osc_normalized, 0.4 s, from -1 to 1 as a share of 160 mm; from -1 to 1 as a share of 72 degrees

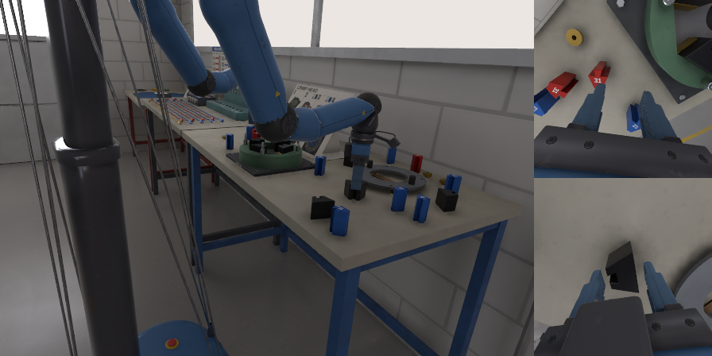R 559 -204 53, 0 0 -100, 78 63 0, 56. L 587 399 130, 0 0 -100, -83 -55 0, 48. Base. Camera -223 -827 402, 55 76 -34, 82 -57 4

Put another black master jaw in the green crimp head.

[-0.004, 0.000, -0.047, 0.000, 0.002, 0.000, 0.48, 0.000, 0.000, 0.000, 0.000, 0.000, 0.000, -0.03, 0.000, 0.000, 0.000]
